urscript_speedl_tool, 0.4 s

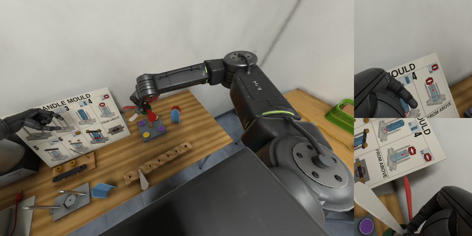R -170 431 382, 8 98 16, -86 -1 50, 0, tips 12 33 105, 13 47 106, 5 37 55, -8 35 49, -18 34 44. L -437 363 242, 54 82 21, 26 7 -96, 16, tips 13 -19 105, 13 -60 106, 5 -36 62, -9 -33 56, -18 -33 50. Base. Head -27 54. Camera 656, 0 81 59, 100 0 0

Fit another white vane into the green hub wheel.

speedl(in_tool([-0.002, 0.014, 0.001, 0.14, 0.01, 0.70]), a=5) # right
rq_move(255) # right
set_thumb([0.000, 0.000, 0.000]) # right
set_index([0.000, 0.000, 0.000]) # right
set_middle([0.000, 0.000, 0.000]) # right
set_ring([0.000, 0.000, 0.000]) # right
set_little([0.000, 0.000, 0.000]) # right
speedl(in_tool([-0.001, 0.000, 0.000, 0.00, 0.00, 0.00]), a=5) # left
rq_move(204) # left
set_thumb([0.000, 0.000, 0.000]) # left
set_index([0.000, 0.000, 0.000]) # left
set_middle([0.000, 0.000, 0.000]) # left
set_ring([0.000, 0.000, 0.000]) # left
set_little([0.000, 0.000, 0.000]) # left
set_base([0.000, 0.000, 0.000])
set_head([0.00, 0.00])
